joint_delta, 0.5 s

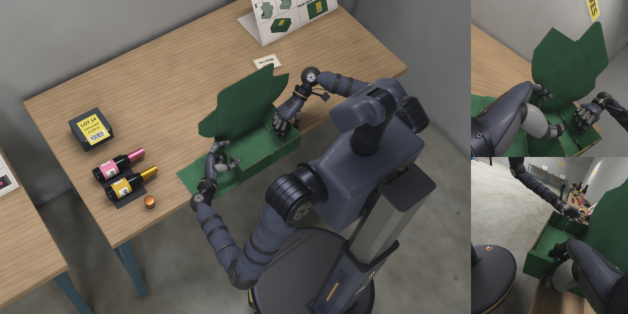R joints 29 38 -43 96 92 -77 -49, 402 -115 827, -30 14 -94, 6 99 13, 33, tips 15 28 124, 21 74 125, 4 77 125, -12 78 122, -28 75 109. L joints -8 28 -10 94 125 -46 -23, 438 126 864, -5 -99 -10, -99 6 -14, 59, tips 22 -11 124, 24 -86 125, 8 -86 125, -10 -41 65, -21 -39 59. Torso joints 714. Base. Camera -336 769 2502, 39 -34 -86, -60 -80 4

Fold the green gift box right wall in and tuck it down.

R524489481481489470521476t500507499i500493499m500495500r500497500l500499500 L502499499495500498499503t493502501i500500500m499500500r500500500l500500500 B500500500
